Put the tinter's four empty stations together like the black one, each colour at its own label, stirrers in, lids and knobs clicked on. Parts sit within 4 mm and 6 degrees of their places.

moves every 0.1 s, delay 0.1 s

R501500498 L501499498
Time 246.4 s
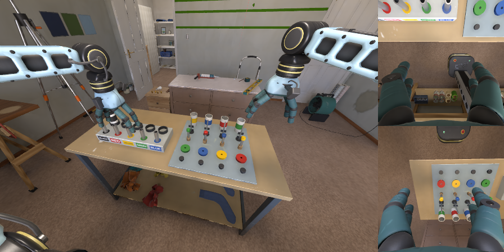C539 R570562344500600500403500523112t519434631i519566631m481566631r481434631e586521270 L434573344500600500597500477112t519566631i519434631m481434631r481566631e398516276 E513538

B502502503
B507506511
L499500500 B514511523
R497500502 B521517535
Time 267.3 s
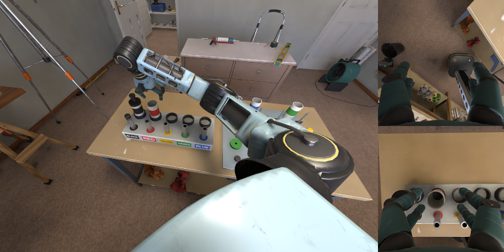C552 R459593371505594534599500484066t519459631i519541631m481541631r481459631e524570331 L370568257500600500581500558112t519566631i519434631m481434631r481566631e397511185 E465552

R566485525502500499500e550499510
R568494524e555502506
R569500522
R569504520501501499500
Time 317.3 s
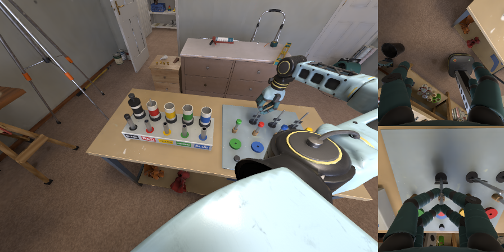C552 R592612364499600500599501484001t518492631i519510631m481505630r481495630e610547290 L369568258500600500581500558112t519566631i519434631m481434631r481566631e396510186 E465552

R452463516t500509496i500485493m500489494r500511494
R445465517t500511495i500482491m500486493r500514493
R441467516t500512494i500479489m500484491r500516491
R439468514t500514494i500477488m500482490r500518490
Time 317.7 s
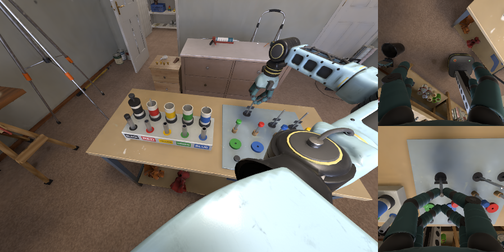C552 R581602369499600500599501484002t518492631i519510631m481506630r481494630e607548298 L369568258500600500581500558112t519566631i519434631m481434631r481566631e396510186 E465552

R438469511t500515492i500475486m500480488r500520488
R437471509t500516492i500474485m500479487r500521487
R436472507
R435473505
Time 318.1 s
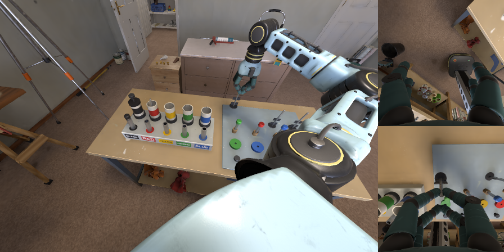C552 R557590374500600500599500484001t518492631i519510631m481505630r481495630e599550311 L369568258500600500581500558112t519566631i519434631m481434631r481566631e396510186 E465552

R434474502
R434475499e458499534 Le500500500
R434476496
R434477494
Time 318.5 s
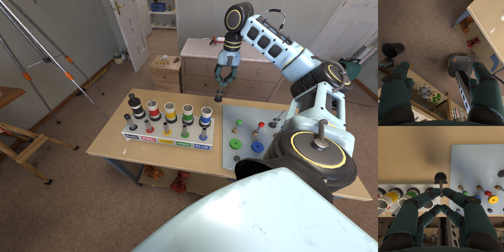C552 R535581375500600500599500484001t518492631i519510631m481505630r481495630e585552324 L369568257500600500581500558112t519566631i519434631m481434631r481566631e396510185 E465552

R433479492t500511495i500481490m500486492r500514492e453488523
R433480489t500507497i500487494m500492496r500508496e453480519
R433482486t500508497i500484493m500489495r500511495e456473513
R434484483t500510495i500482491m500486493r500513493e456471509
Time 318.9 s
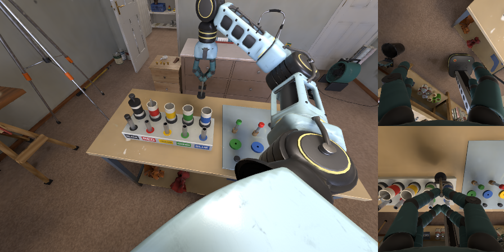C552 R512574373500600500599500484002t518492631i519510631m481506630r481495630e569549333 L370569257500600500581500558112t519566631i519434631m481434631r481566631e397511185 E465552

R435488480t500513494i500480489m500484491r500516491e456470505
R437493478t500514493i500478488m500482490r500518490e456471502
R445501478t500515492i500475486m500480488r500520488e463479500
R454508478t500516492i500474485m500479487r500521487e470471495
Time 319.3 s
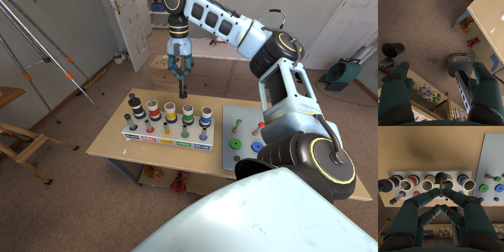C552 R489569367500600500599500484001t518492631i519510631m481505630r481495630e554538335 L370568257500600500581500558112t519566631i519434631m481434631r481566631e397510185 E465552

R467515483e481469491
R482519489e490473491
R494516495e497486495
R500510498e500495498
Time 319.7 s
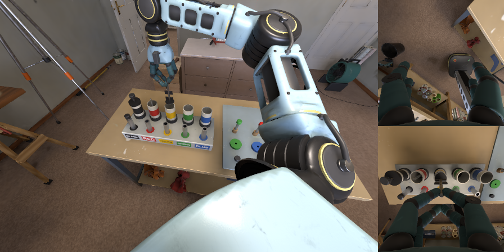C552 R476572362500600500599500484001t518492630i519510631m481505630r481495630e546528333 L370568257500600500581500558112t519566631i519434631m481434631r481566631e397510185 E465552

hold
Rt500511495i500481490m500486492r500514492
Rt500506497i500487494m500492496r500508496
R501500499
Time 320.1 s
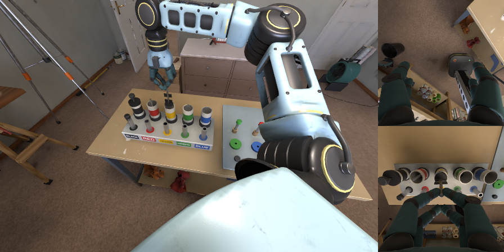C552 R475576361500600500599501484001t518492630i519510631m481505630r481495630e546527332 L370568257500600500581500558112t519566631i519434631m481434631r481566631e397510185 E465552

hold
Rt500508497
hold
R502500499
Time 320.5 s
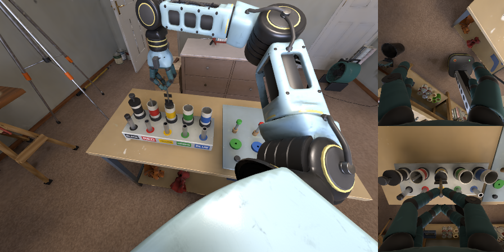C552 R475576361499600500599501484002t518491631i519510631m481506630r481494630e547527332 L370568257500600500581500558112t519566631i519434631m481434631r481566631e397510185 E465552

hold
hold
hold
R501500499
R500502498e498497499
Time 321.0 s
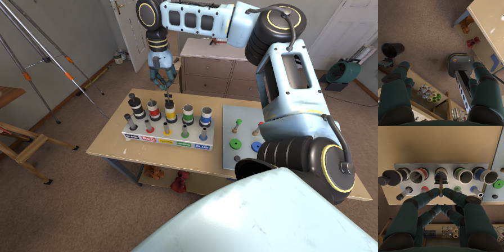C552 R475576361499600500599501484002t518491631i519510631m481506630r481494630e547527332 L370568257500600500581500558112t519566631i519434631m481434631r481566631e397510185 E465552

R500504497e498493497
R500505496e499493497
R501505497e499496498
R501506498e499499499
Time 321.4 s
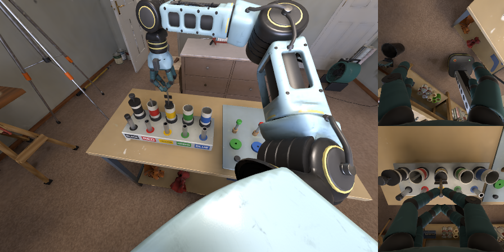C552 R475577360499600500599501484002t518491631i519510631m481506630r481494630e547525332 L370568257500600500581500558112t519566631i519434631m481434631r481566631e397511185 E465552

R502506500e499500500
R502505500
hold
hold
